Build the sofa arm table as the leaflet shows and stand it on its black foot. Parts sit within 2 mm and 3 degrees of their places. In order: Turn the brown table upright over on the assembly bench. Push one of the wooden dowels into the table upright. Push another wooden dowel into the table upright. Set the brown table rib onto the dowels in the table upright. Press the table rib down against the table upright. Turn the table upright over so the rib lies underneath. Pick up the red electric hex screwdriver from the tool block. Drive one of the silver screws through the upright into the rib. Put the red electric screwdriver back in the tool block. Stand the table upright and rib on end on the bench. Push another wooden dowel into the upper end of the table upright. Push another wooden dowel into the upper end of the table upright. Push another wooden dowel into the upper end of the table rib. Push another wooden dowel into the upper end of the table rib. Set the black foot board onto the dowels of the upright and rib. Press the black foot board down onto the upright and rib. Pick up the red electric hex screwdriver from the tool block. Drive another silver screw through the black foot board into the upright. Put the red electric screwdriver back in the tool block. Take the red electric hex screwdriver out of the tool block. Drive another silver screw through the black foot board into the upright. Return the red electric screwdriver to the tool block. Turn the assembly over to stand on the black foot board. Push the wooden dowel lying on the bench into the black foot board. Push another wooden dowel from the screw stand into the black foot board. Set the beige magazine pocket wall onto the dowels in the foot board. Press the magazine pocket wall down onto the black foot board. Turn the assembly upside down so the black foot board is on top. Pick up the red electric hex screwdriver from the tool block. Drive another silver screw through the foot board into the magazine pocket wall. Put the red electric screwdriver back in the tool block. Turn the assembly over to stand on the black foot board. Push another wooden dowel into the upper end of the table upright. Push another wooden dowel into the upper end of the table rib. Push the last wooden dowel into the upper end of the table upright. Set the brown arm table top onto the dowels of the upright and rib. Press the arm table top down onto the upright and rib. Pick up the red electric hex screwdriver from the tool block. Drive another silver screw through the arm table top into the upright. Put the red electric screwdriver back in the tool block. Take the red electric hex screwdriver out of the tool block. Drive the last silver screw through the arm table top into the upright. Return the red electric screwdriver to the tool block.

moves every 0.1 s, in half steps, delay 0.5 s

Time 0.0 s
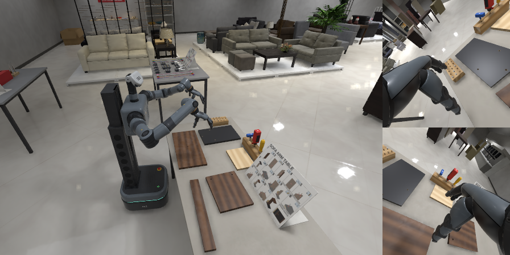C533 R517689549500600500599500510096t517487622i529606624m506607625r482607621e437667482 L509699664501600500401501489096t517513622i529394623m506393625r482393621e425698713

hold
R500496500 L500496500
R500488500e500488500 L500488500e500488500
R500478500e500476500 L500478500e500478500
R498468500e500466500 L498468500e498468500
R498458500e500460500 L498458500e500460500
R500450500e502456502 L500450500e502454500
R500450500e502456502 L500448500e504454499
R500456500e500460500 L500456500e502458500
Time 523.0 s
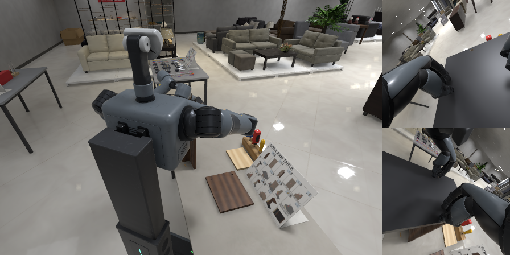C533 R493638517503599513528486595011t517533623i525559624m506561624r486561621e563618444 L483638558509599510431513429013t517470625i525440624m506440624r486439621e407644486

R573498480492468500500
R571500481492466500500
R573506478494466500500
R571522479494470500500
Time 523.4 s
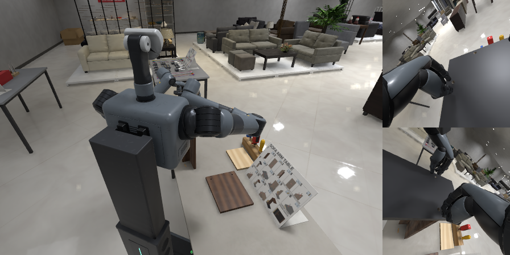C533 R502633514501599510514490599000t518543621i524555624m506558623r486561621e571615436 L482634558509599510431514429011t517468624i525440624m506440624r486439621e408642488

R563542481494474500500
R547562490496482499500
R531576498498490499500
R515584502
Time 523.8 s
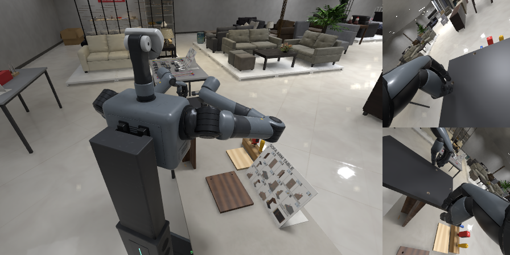C533 R520633509500600504485496599010t517534623i525560625m506560625r486561621e583606413 L483634558509599510431514429010t517467624i525440624m506440624r486439621e408642488

R507584504
R507584502
R509584502 L499500498
R507582502
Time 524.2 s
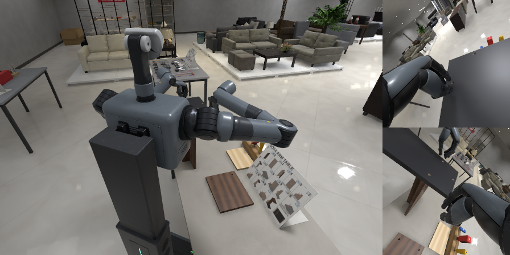C533 R532641505500600500469500595010t517534623i525560625m506560625r486561621e585604405 L483634558509599510431514429010t517467624i525440624m506440624r486439621e408642488

R505572503e490526501
R502540501499500498500
R500512500
hold
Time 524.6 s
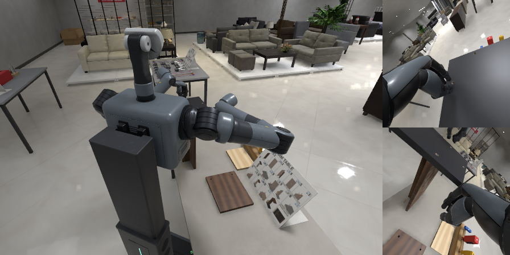C533 R534659506500600499467501594010t517534623i525560625m506560625r486561621e583611403 L483634558509599510431514429010t517467624i525440624m506440624r486439621e408642488

hold
R490494494501486502500
R480490489501474502500
R478488487502468499500
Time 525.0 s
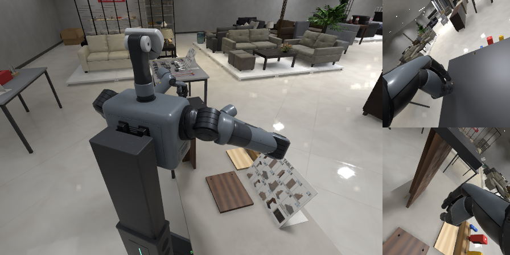C533 R536673507501600499467501594010t517534623i525560625m506560625r486561621e581617403 L483634558509599510431514429010t517467624i525440624m506440624r486439621e408642488

R476488486500468500500
R476488486501468502500
R478490487501470502500
R488492493500482500500
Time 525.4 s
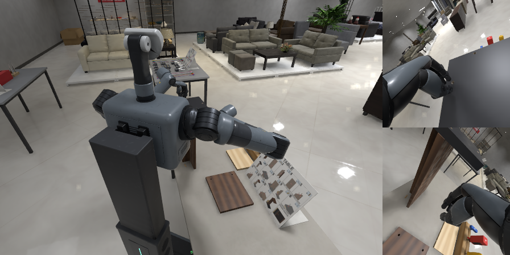C533 R534673506500600500460500592010t517534623i525560625m506560625r486561621e582615403 L483634558509599510431514429010t517467624i525440624m506440624r486439621e408642488

hold
R500500500
hold
R504494501 L495496495
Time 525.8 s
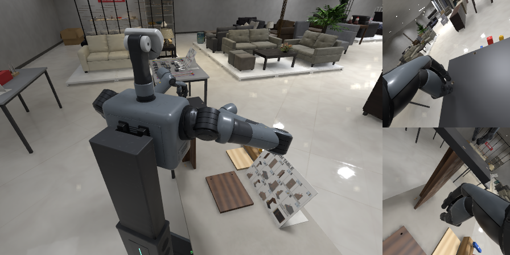C533 R529671503500600500442500581010t517534623i525560625m506560625r486561621e583611404 L483634558509599510431514429010t517467624i525440624m506440624r486439621e408642488

R525464508500506500500 L470474479499502502500
R549430514500510500500 L442452462497506503500
R558414516501512502500 L427440453497506503500
R558412516501512502500 L425440452497506503500
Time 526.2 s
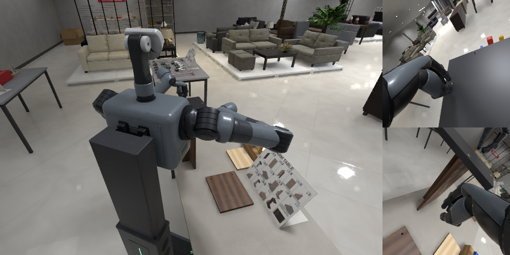C533 R528670502500600500435500576010t517534623i525560625m506560625r486561621e583610405 L483634558509599510431514429010t517467624i525440624m506440624r486439621e408642488

R560412517500512500500 L427440451497506503500
R560414517500512500500 L428440455497506503500e449476512
R559412513498512501500 L428438461497506505500e421456521
R558410507498512501500 L425434466495508505500e413440521
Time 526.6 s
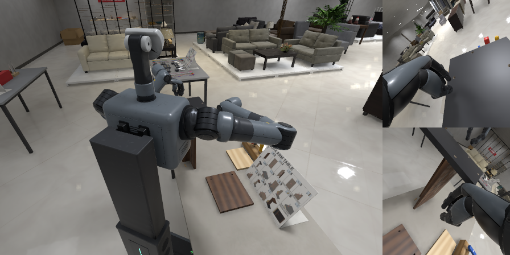C533 R535660504500600500439500579010t517534623i525560625m506560625r486561621e585605404 L475627552508599509429512431010t517467624i525440624m506440624r486439621e405642487

R555408498500514500500 L423428475495508503500e412430519
R551408490500514500500 L426424487495508503500e415420516
R549408481500512500500 L430422500495508503500e423410512
R547406473500512500500 L433420512495508503500e427400505
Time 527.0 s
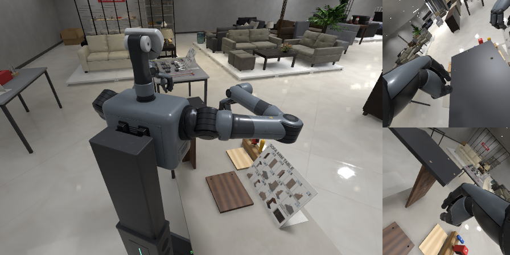C533 R550639508499600500448499585010t517534623i525560625m506560625r486561621e587594402 L457612541506600507425509434010t517467624i525440624m506440624r486439621e392637489

R543410466500512500500 L438422523495508503500e434396499
R537410459500512500500 L440420531497508503500e442392493
R533410452498512501500 L438420533497508505500e453392488
R530412449498512501500 L442426530497508503500e467398486
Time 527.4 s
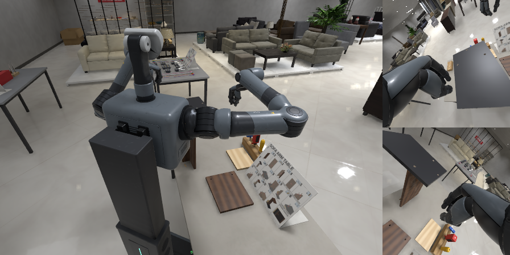C533 R562618506500600501457499590010t517534623i525560625m506560625r486561621e587584398 L441596538504600504421505439010t517467624i525440624m506440624r486439621e373620492

R529412447500512500500 L463454518e480438487
R531412444500512500500 Le492476492
R531414444498512501500 L501500502
R528422449498512501500
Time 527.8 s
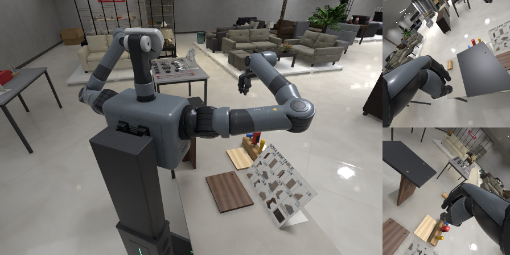C533 R571598498500600500465499594010t517534623i525560625m506560625r486561621e585573389 L427579543500600501417501444010t517467624i525440624m506440624r486439621e361597491

R517454471
R506484490
hold
hold
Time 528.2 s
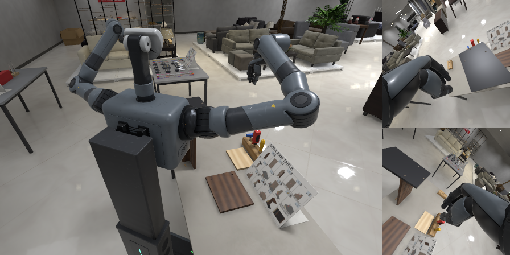C533 R576581487500600501473499596010t517534623i525560625m506560625r486561621e581565382 L422573545500600500416500446010t517467624i525440624m506440624r486439621e358588489

hold
hold
B496500503
B486500510
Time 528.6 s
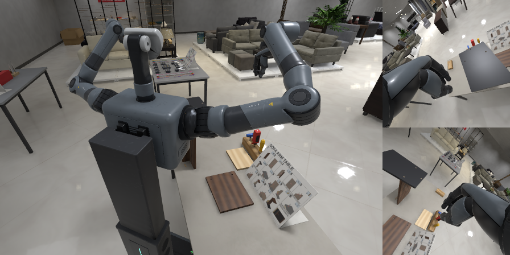C533 R579573482500600500477500597010t517534623i525560625m506560625r486561621e578560377 L422573545500600500416500446010t517467624i525440624m506440624r486439621e358588489

B472499521
L493496487 B459499531
R488490482 L487492480 B449498537
R489490484 B443498539
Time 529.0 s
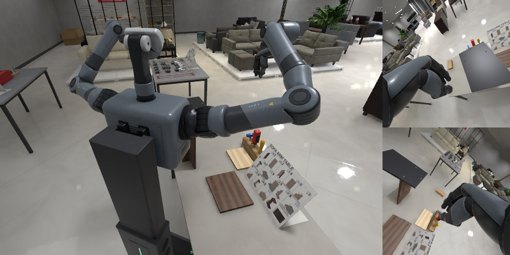C533 R579573482500600500477500597010t517534623i525560625m506560625r486561621e578560378 L423573546500600500416500446010t517467624i525440624m506440624r486439621e358588489

L494494487 B443498540
B447498537
B455499532
L509504511 B467499522
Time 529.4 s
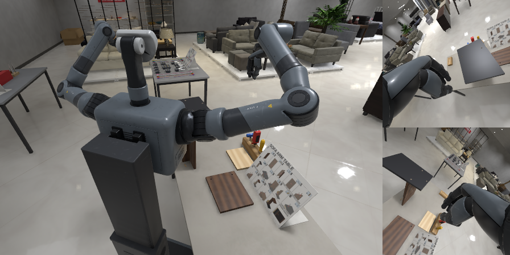C533 R567573478499600499469500595010t517534623i525560625m506560625r486561621e574560372 L405573527500600499421500439010t517467624i525440624m506440624r486439621e345588464

B481500512
R504504510 L505504514 B496500505
L505504514 B510500504
B523500510
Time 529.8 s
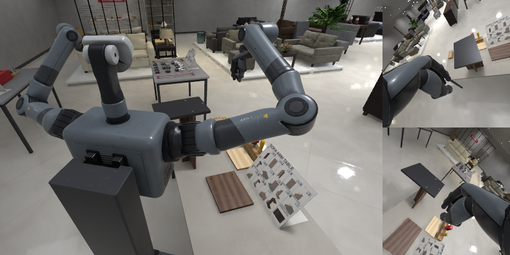C533 R549572466500600500459500591010t517534623i525560625m506560625r486561621e570560366 L383572498501600500428501431010t517467624i525440624m506440624r486439621e333589436

B535500518
B544501525
L496504510 B552501529
B558502532
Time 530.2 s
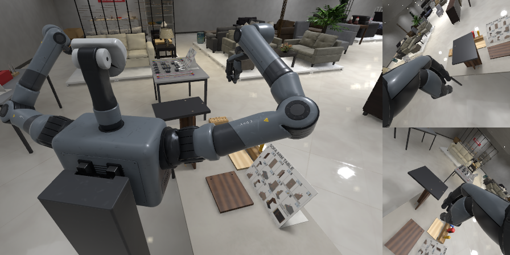C533 R545572464500600501456499590010t517534623i525560625m506560625r486561621e568560364 L378572491501600500430501428010t517467624i525440624m506440624r486439621e329589423

R496500506 B561502531
B562502532
B560502529
B555501527
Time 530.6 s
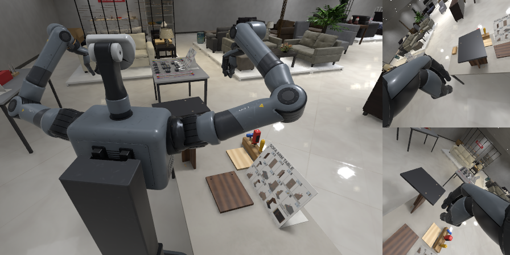C533 R542573486499600500451500587010t517534623i525560625m506560625r486561621e570560382 L374573503500600500435500424010t517467624i525440624m506440624r486439621e328589430

B548501523
R500496490 B540501520
B528501516
R500496488 L500496490 B516500508
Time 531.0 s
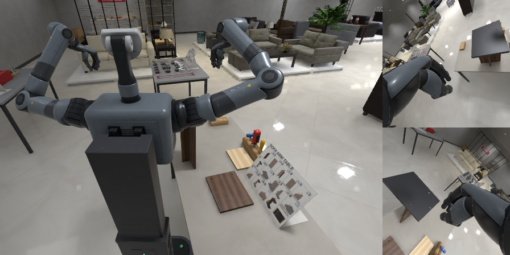C533 R530573527500600500442500581010t517534623i525560625m506560625r486561621e569560430 L361573526500600500443500418010t517467624i525440624m506440624r486439621e323589448

R503496486
L505494487
hold
hold
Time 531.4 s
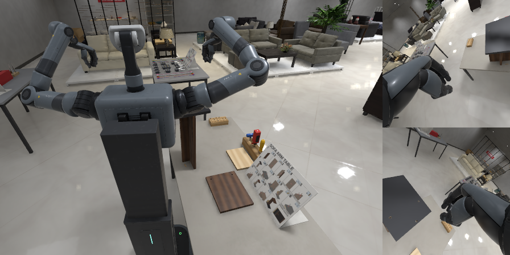C533 R522573549500600499437500578010t517534623i525560625m506560625r486561621e567560452 L353573538501600499448500414010t517467624i525440624m506440624r486439621e320589457

hold
hold
hold
hold
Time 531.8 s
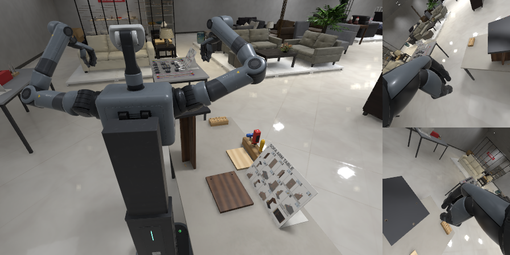C533 R521573550500600500437500577010t517534623i525560625m506560625r486561621e566560457 L352573538500600500449500414010t517467624i525440624m506440624r486439621e319588459

hold
hold
R500502500 L500502500
R500508502e500508500 L500508502e500508500
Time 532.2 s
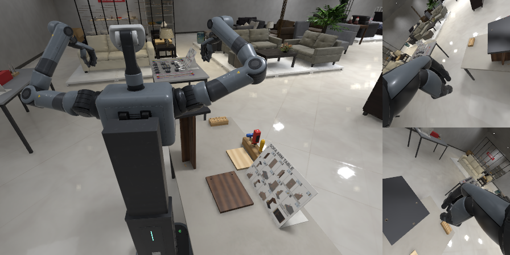C533 R521573551500600500437500577010t517534623i525560625m506560625r486561621e566560457 L352573539501600500449500414010t517467624i525440624m506440624r486439621e319588459

R500518502e500518500 L500518502e500518500
R500528502e500528502 L500526502e500526500
R500534500e500536500 L500534500e500534500
R500542498e498538498 L500542498e500542498
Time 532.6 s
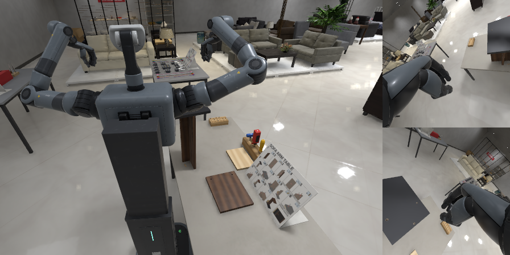C533 R521573550500600500437500577010t517534623i525560625m506560625r486561621e566560457 L352573538500600500449500414010t517467624i525440624m506440624r486439621e319589459

R500550498e498536491 L500552498e499550496
R500550500e499536494 L500550500e500548498
R500542500e500540498 L500544500e500542500
R500540500e500542500 L500540500e500540500
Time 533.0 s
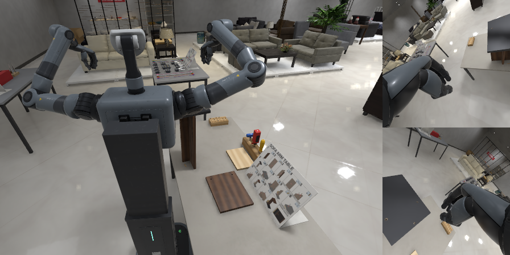C533 R521579551500600500437500577010t517534623i525560625m506560625r486561621e566565457 L352579539500600500449500414010t517467624i525440624m506440624r486439621e319594459

R500540500e500542500 L500540500e500540500
R500542498e500540500 L500540500e500540500
R500542498e500542500 L500542500e500542500
R500542500e500542500 L500542500e500544500
